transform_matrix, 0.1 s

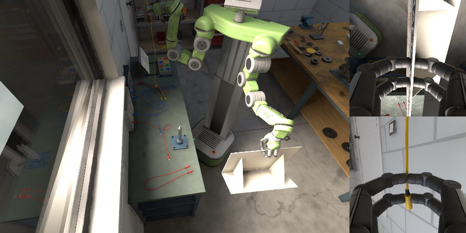R 185 -601 704, 5 -97 -25, 100 6 0, 0, tips 19 -6 129, 18 5 129, -18 10 128, -18 -10 128. L 366 493 241, 0 1 -100, 70 72 1, 0, tips 18 13 129, 18 -2 128, -18 -2 129, -18 13 129. Base. Camera 1126 437 1250, -48 -41 -78, -64 77 -1
right matrix: -0.015 0.998 0.053 0.185 0.253 0.055 -0.966 -0.601 -0.967 -0.001 -0.253 0.704; gripper: 0.000; thumb: 0.019 -0.006 0.129; index: 0.018 0.005 0.129; middle: -0.018 0.010 0.128; ring: -0.018 -0.010 0.128
left matrix: -0.716 0.699 0.004 0.366 0.699 0.716 0.007 0.493 0.002 0.007 -1.000 0.241; gripper: 0.000; thumb: 0.018 0.013 0.129; index: 0.018 -0.002 0.128; middle: -0.018 -0.002 0.129; ring: -0.018 0.013 0.129
base: 0.000 0.000 0.000

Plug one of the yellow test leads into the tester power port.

right matrix: -0.015 0.998 0.053 0.185 0.253 0.055 -0.966 -0.601 -0.967 -0.001 -0.254 0.704; thumb: 0.019 0.014 0.112; index: 0.018 -0.025 0.102; middle: -0.018 -0.018 0.105; ring: -0.018 0.018 0.105
left matrix: -0.716 0.699 0.006 0.366 0.699 0.715 0.008 0.492 0.001 0.010 -1.000 0.242; thumb: 0.018 0.003 0.122; index: 0.018 0.015 0.113; middle: -0.018 0.015 0.114; ring: -0.018 -0.005 0.117
